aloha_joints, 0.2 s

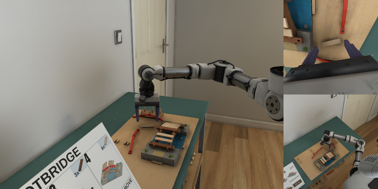R joints 59 92 -87 96 -87 93 -75, 763 -100 59, 0 1 -100, 92 38 0, 80. Torso joints 569. Base. Camera 416 765 529, 37 -86 -35, -92 -39 -3
[1.028, 1.604, -1.518, 1.673, -1.525, 1.618, -1.315, 0.73, 0.569, 0.000, 0.000, 0.000]

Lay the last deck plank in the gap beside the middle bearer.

[1.027, 1.594, -1.533, 1.669, -1.543, 1.603, -1.319, 0.73, 0.569, 0.000, 0.000, 0.000]
